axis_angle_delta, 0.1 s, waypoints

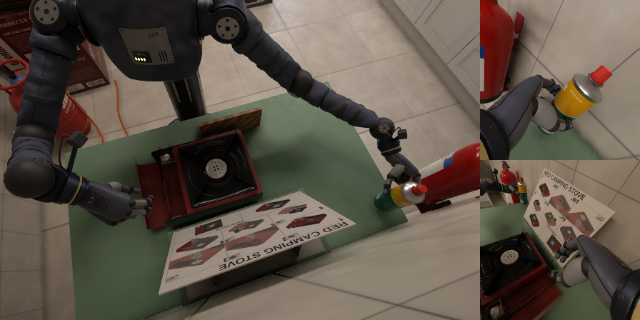R 531 0 293, -31 26 -91, 64 77 0, 24, tips 15 27 124, 23 66 126, 6 66 125, -10 41 66, -21 39 59. L 513 756 121, 87 -31 -38, -33 -94 2, 59, tips 14 -5 125, 23 -80 125, 7 -79 125, -10 -41 57, -22 -42 51. Base. Camera 696 232 902, -38 2 -92, 4 100 1

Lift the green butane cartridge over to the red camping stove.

right position: 0.0 -0.1 0.0; rotation: -0.47 -0.50 0.73 0.6; gripper: 2.4; thumb: 0.0 0.0 0.0; index: 0.0 0.0 0.0; middle: 0.0 0.0 0.0; little: 0.0 0.0 0.0
left position: -0.3 -2.6 3.4; rotation: -0.09 0.35 -0.93 12.7; gripper: 4.5; thumb: 0.4 -4.7 -1.0; index: -0.2 1.9 -0.3; middle: -0.1 2.6 -0.8; ring: 0.0 -0.2 -0.1; little: 0.1 0.1 0.1
base: 0.0 0.0 0.0
